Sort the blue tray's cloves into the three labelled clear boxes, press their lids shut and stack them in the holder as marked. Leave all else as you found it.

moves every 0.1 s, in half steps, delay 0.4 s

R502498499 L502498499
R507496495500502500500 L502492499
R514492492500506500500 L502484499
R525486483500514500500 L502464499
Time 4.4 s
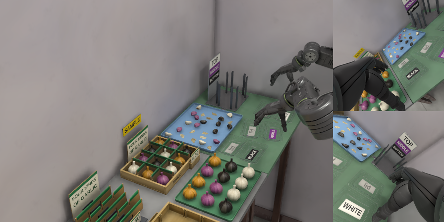C530 R625717667500600500417500555080t513490603i518589604m503590605r489590602l476588586e714682629 L589704570500600500583500445081t513510603i518411604m503410605r489410602l476412586e598642483

R536478472500520500500 L502440499
R539476470500522500500 L502422499
R535478474500518500500 L504416498
R523486483500512500500 L502426499
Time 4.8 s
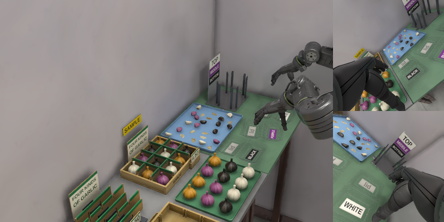C530 R626716667500600500418500557080t513490603i518589604m503590605r489590602l476588586e715683628 L589702570500600500583500445081t513510603i518411604m503410605r489410602l476412586e598641483

L503446501
L503468501
L503484501
hold
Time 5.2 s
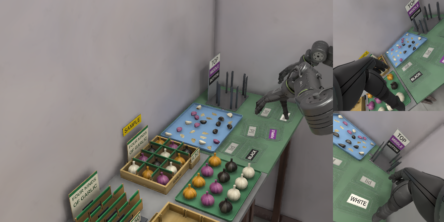C530 R632712662500600500425500566080t513490603i518589604m503590605r489590602l476588586e719685623 L589689569500600500583500445081t513510603i518411604m503410605r489410602l476412586e597637482

hold
hold
hold
hold
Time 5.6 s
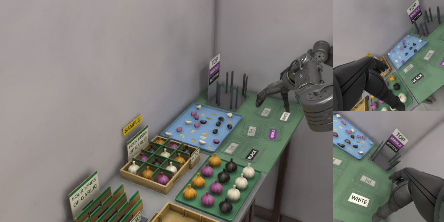C530 R633712661500600500426500567080t513490603i518589604m503590605r489590602l476588586e719685622 L589684570500600500583500445081t513510603i518411604m503410605r489410602l476412586e596635482

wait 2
L504498498
B504505503
B509512508
L497500499 B516521514
B521529520
B527537524
R498498494 B531542528
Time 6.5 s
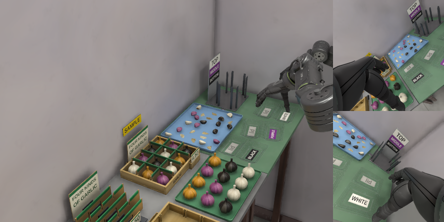C530 R631712661500600500426500567080t513490603i518589604m503590605r489590602l476588586e718685622 L589683569500600500584500445081t513510603i518411604m503410605r489410602l476412586e595634481

B534547532
B536551534
B538554536
B540555537
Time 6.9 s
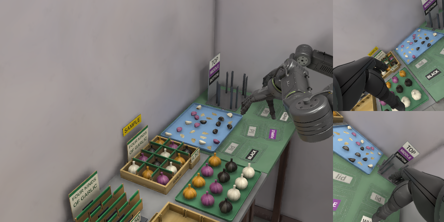C530 R608712650500600500422500562080t513490603i518589604m503590605r489590602l476588586e700685617 L571684555500600500587500451081t513510603i518411604m503410605r489410602l476412586e586634470

B540555537
B538554535
B536551534
B534547531
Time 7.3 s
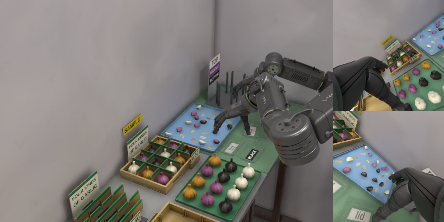C530 R573712629500600500415500553080t513490603i518589604m503590605r489590602l476588586e669685606 L546684531500600500592500460081t513510603i518411604m503410605r489410602l476412586e569635448

B530541528
B525535524
R504500505 B521528519
B515520513
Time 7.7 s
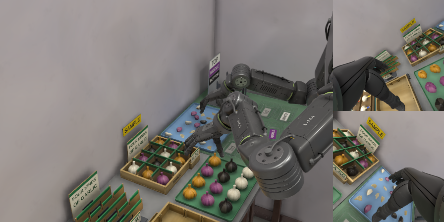C530 R538712603500600500410500544080t513490603i518589604m503590605r489590602l476588586e637685591 L522684503500600500595500470081t513510603i518411604m503410605r489410602l476412586e554634423

B509512508
hold
hold
hold
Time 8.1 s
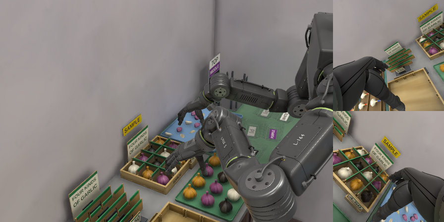C530 R518712585500600500408500538080t513490603i518589604m503590605r489590602l476588586e615685579 L509684484500600500597500476081t513510603i518411604m503410605r489410602l476412586e546635405

hold
hold
hold
hold
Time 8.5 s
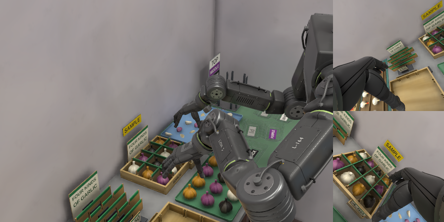C530 R516712583500600500407500537080t513490603i518589604m503590605r489590602l476588586e612685576 L508683482500600500597500477081t513510603i518411604m503410605r489410602l476412586e544635402

hold
L505500502
L503504503
Re496508502 L503506501e498508501
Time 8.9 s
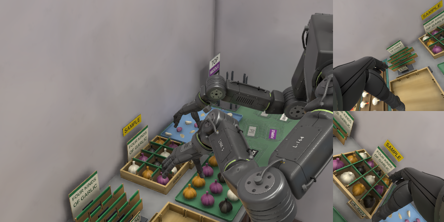C530 R516712583500600500407500537080t513490603i518589604m503590605r489590602l476588586e611685576 L507684482500600500597500477081t513510603i518411604m503410605r489410602l476412586e544635402

L502508499e498508501
L502508499e500512500
L503508501e500512500
L503510501e500514500
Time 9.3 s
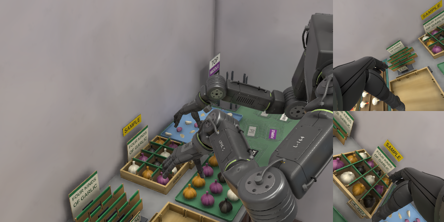C530 R516712583500600500407500537080t513490603i518589604m503590605r489590602l476588586e611685576 L507684482500600500597500477081t513510603i518411604m503410605r489410602l476412586e544635402

R503498501 L503512501e498514501
L503514501e498514501
Re493514503 L502514499e500516500
L502514499e500516500
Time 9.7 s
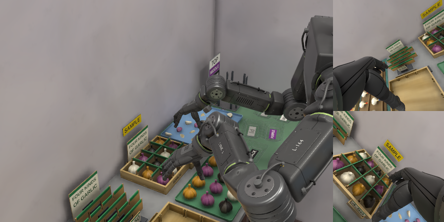C530 R516712583500600500407500537080t513490603i518589604m503590605r489590602l476588586e611687576 L507686482500600500597500477081t513510603i518411604m503410605r489410602l476412586e544636402

Re493516503 L502516499e500518500
Re493512520 L503516501e498518501
R499496498e492494569 L503516501e498518501
R502498499e492474610 L503516501e498520501
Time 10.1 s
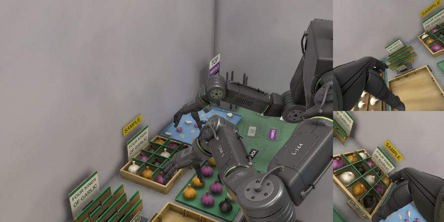C530 R516712583500600500407500537080t513490603i518589604m503590605r489590602l476588586e610689577 L507689482500600500597500477081t513510603i518411604m503410605r489410602l476412586e544639402

Re490464615 L503518501e500520500
Re489466596 L503518501e500520500
Re486470575 L503518501e498518501
Re485474563 L502516499e498518501
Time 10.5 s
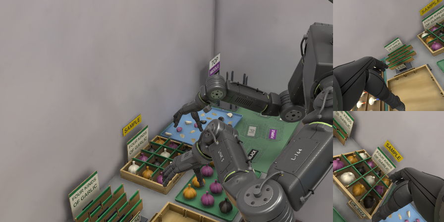C530 R516711583500600500407500537080t513490603i518589604m503590605r489590602l476588586e609691581 L507692482500600500597500477081t513510603i518411604m503410605r489410602l476412586e544642402

Re485476552 L502516499e498518501
Re486478543 L502516499e500518500
Re487482536 L503514501e500516500
Re487484531 L503514501e498516501
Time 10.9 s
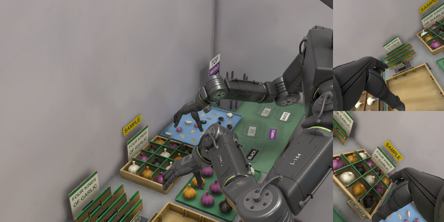C530 R516712583500600500407500537080t513490603i518589604m503590605r489590602l476588586e608685599 L507695482500600500597500477081t513510603i518411604m503410605r489410602l476412586e544645402

Re488486527 L503512501e498514501
Re489488524 L502512499e500514500
L502510499e500512500
Re492492517 L502510499e500512500
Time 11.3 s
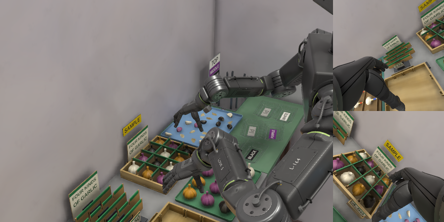C530 R516712583500600500407500537080t513490603i518589604m503590605r489590602l476588586e605682607 L507698482500600500597500477081t513510603i518411604m503410605r489410602l476412586e544648402

L502508499
L502506499
Re495494509 L502504499
L502504499
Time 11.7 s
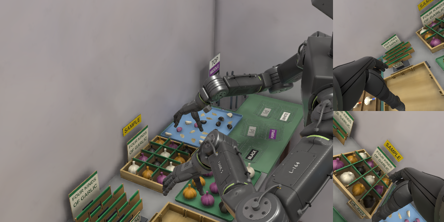C530 R516712583500600500407500537080t513490603i518589604m503590605r489590602l476588586e604679611 L507700482500600500597500477081t513510603i518411604m503410605r489410602l476412586e544651402

hold
L503500501
hold
R503500501
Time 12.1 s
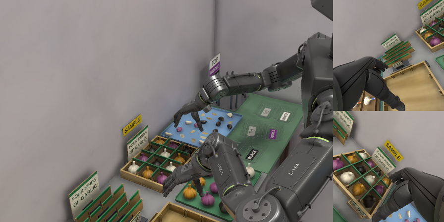C530 R516712583500600500407500537080t513490603i518589604m503590605r489590602l476588586e603678613 L507701482500600500597500477081t513510603i518411604m503410605r489410602l476412586e544652402

hold
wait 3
Ri501500500r500491501l500498501
Rm501500500r500464495l502480506
Ri502500500m502500500r502446473l505455497
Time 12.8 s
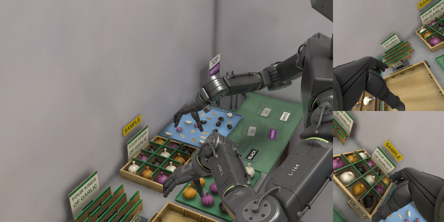C530 R516712583500600500407500537080t513490603i518589604m503590605r489590602l476588586e603678614 L507702482500600500597500477081t513510603i518411604m503410605r489410602l476412586e544652402

Rr502455456l506448474
Rl504466460
Rr501496480l502488467
Rl500499487
Ri500499500r500501495l500501495
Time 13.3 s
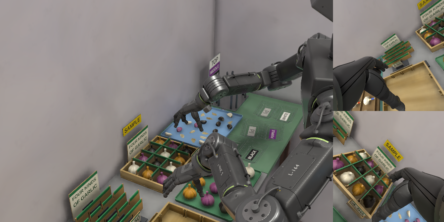C530 R516712583500600500407500537080t513490603i519589604m505590605r490544589l479555590e603678614 L507702482500600500597500477081t513510603i518411604m503410605r489410602l476412586e544652402

R506500504500496500500t500506501i500491501m500494500e503488512
R514504513499490498500t500511501i500486501m500488500e509472527
R526512530499480494500t500511501i500486501m500488500e525454544
R542520547498468490500t500512500i500488500m500488500
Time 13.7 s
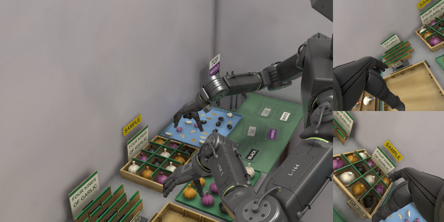C530 R516712583500600500407500537080t513489603i520589604m505590605r492533559l482532552e603678614 L507702482500600500597500477081t513510603i518411604m503410605r489410602l476412586e544652402

R551524559499460487500t500512500i500489500m500488500
R555526563498456486500t500513500i500491500m500488500e559442542
R556526565498456486500t500506500i500495500m500495500e552444534
R556526565497456484500t500504500i500497500m500495500
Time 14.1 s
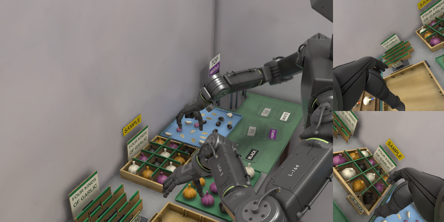C530 R519713586502600500405502530063t513500605i520574606m505578605r492534555l482533550e604674618 L507702482500600500597500477081t513510603i518411604m503410605r489410602l476412586e544653402

R556526565498456486500t500499500i500499500m500499500
R558526564497456488500t500507499i500496499m500496499
R562528569496456495500t500502500i500500499m500498500
R572530576495456504500t500506499i500497499m500497499
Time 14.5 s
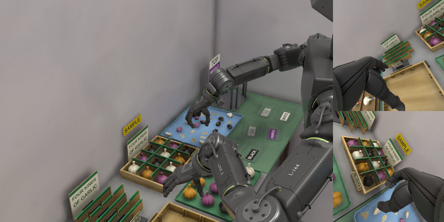C530 R528718597511599501401511504041t513512605i520564606m505567605r492534555l482533550e614664625 L508701483500600500597500477081t513510603i518411604m503410605r489410602l476412586e544653402

R577532583492456512500t500499500i500502500m500500501
R581534587493456514500
R580538590492458517500i500502501
R577540589494458516500
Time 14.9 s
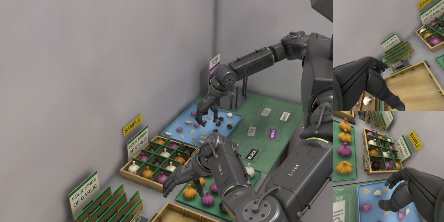C530 R539723609516599502404517477035t513515604i520562605m505564605r492534555l482533550e621653630 L507702483500600500597500477081t513510603i518411604m503410605r489410602l476412586e544653402

R573542584493458518500m500500499
R567542576493458518500
R556538561494466516500
R542530543496474510500
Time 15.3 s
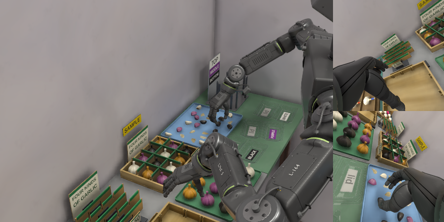C530 R553730624508600501412507452036t513515604i520564605m505564606r492534555l482533550e629643632 L508701483500600500597500477081t513510603i518411604m503410605r489410602l476412586e544653402

R525518524499484507500
R513508510
hold
hold
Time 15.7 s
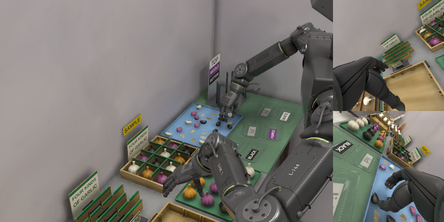C530 R563737638498600497425497434036t513515604i520564606m505564605r492534555l482533550e631647631 L507701483500600500597500477081t513510603i518411604m503410605r489410602l476412586e544653402

hold
hold
hold
hold
hold
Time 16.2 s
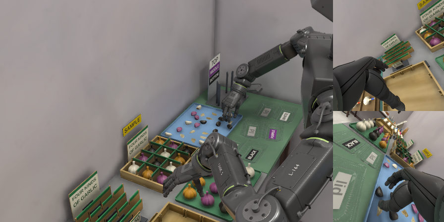C530 R566739640496600497429495430036t513515604i520564606m505564605r492534555l482533550e631650630 L507702483500600500597500477081t513510603i518411604m503410605r489410602l476412586e544653402

R498506490t500503501i500496500m500497501
R494516481t500505501i500494500m500496501
R492528477t500505500m500495500
R493532479m500498499
R496532484t500506499i500496499m500496499r500500498l500500499
R497526493t500504500i500495500m500495500r500500501l500499500
R500516496t500504500i500495500r500500501
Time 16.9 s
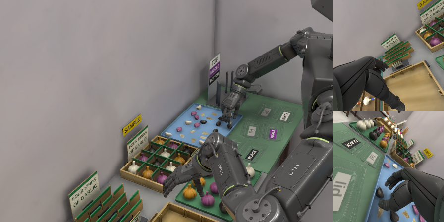C530 R565740639496600497429495430032t513517605i520561606m505562606r492534555l482533550e631651630 L507702483500600500597500477081t513510603i518411604m503410605r489410602l476412586e544653402

Rt500503500i500496500m500496500r500500501
R502502499t500499500i500501500m500495500
R502502499i500502500m500495500
Rm500496500
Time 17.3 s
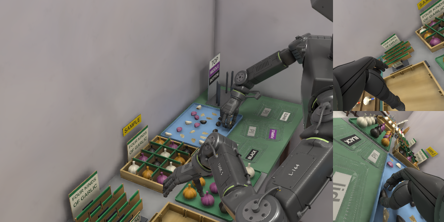C530 R564746636496600497429495430021t513523604i520555605m505557605r492534554l482533549e629656628 L507702483500600500597500477081t513510603i518411604m503410605r489410602l476412586e544653402

Rt499500500i500499500m500500499
Rt500505499i500496499m500499499r500500498l501501499
Rl501501498
Rt500504499r500500497
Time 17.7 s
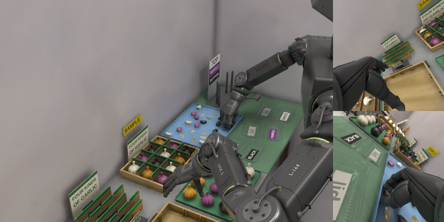C530 R564747636496600497429495430016t513524604i520554605m505552605r492534556l482532550e629657628 L508701483500600500597500477081t513510603i518411604m503410605r489410602l476412586e544653402

R501498497l500500498
R501486497499504498500m500498499r500500498l500500498
R502470495500508500500t500502500r500501498
R506454484499518503500
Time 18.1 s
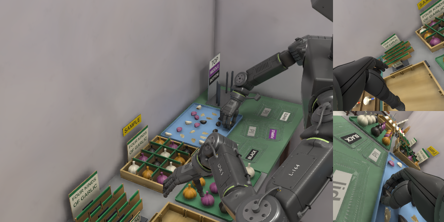C530 R564747636496600497429495430014t513525604i520552605m505551605r492534554l482533549e629657628 L507702483500600500597500477081t513510603i518411604m503410605r489410602l476412586e544653402

R513450470496526506500
R517462458493530509500
R517478454494528511500
R516492452492524512500
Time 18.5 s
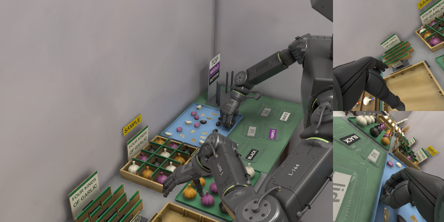C530 R564745636497600497427496431013t513525604i520551605m505551605r492534552l482533547e630655628 L507702483500600500597500477081t513510603i518411604m503410605r489410602l476412586e544653402

R518498446492524512500
R527500436489530515500
R534500427490536517500e610548451
R537498423491540519500e621560433
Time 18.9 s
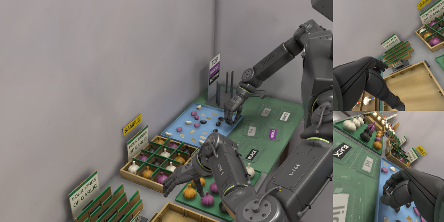C530 R566738629490599495417489446013t513525604i520551605m505551605r492535551l482533546e635642631 L508701483500600500597500477081t513510603i518411604m503410605r489410602l476412586e544653402

R533496420494542511500e601546437
R529496420498540496500
R524496418499540483500e504478505
R520498415501538476500e463464531 L499500498
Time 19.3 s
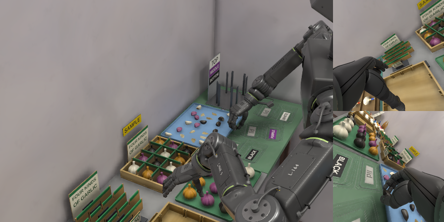C530 R569739619482598492411480460013t513525604i520551605m505551605r492535551l482533546e645646627 L507702483500600500597500477081t513510603i518411604m503410605r489410602l476412586e544653402

R520498415501538476500e436466543
R523502421502538475500e432488535
R524510433503538477500t500503499e456522514
R522528449503534481500i500499500e494558485
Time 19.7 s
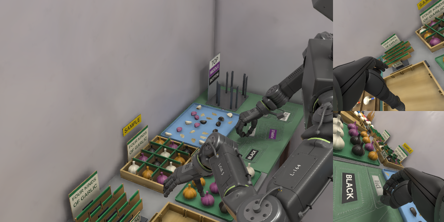C530 R574738605480598495404480483013t513525604i520551605m505551605r492535551l482533546e657649621 L508701482500600500597500477081t513510603i518411604m503410605r489410602l476412586e544653402

R517540462501528487500t500502500m500499500
R509544476501520491500t500499500i499500500m500499500
R504536490500514496500i500501500m500501500
R501522497t500498500i500502500m500502500
